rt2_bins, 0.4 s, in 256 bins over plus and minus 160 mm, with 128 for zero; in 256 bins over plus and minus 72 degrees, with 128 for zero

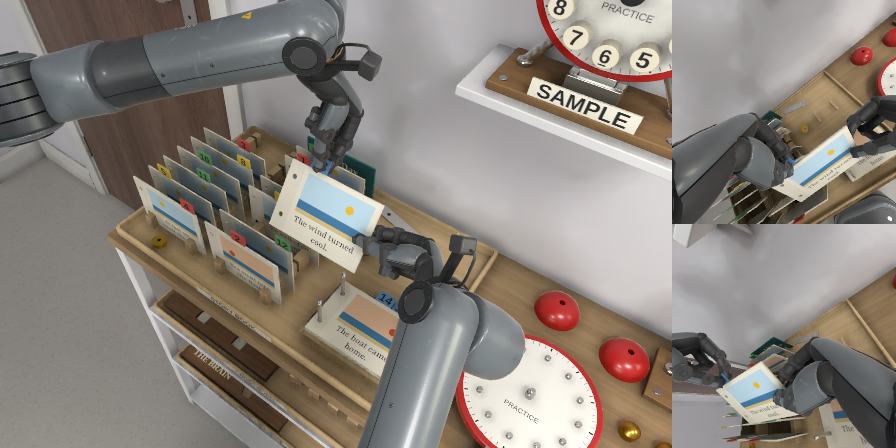R 617 -83 190, -16 97 -16, 87 6 -49, 3, tips 17 37 124, 24 57 125, 6 56 125, -13 40 67. L 641 23 249, -48 -6 -87, -87 -10 49, 0, tips 16 -41 123, 24 -54 124, 6 -53 124, -13 -42 57. Base. Camera 252 -340 727, 50 43 -75, 67 -74 2

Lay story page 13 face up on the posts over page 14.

0 127 129 129 128 128 128 255 129 138 124 127 123 126 128 123 126 128 128 128 128 128 128 128 128 128 255 128 128 128 128 128 128 128 128 128 128 128 128 128 128 128
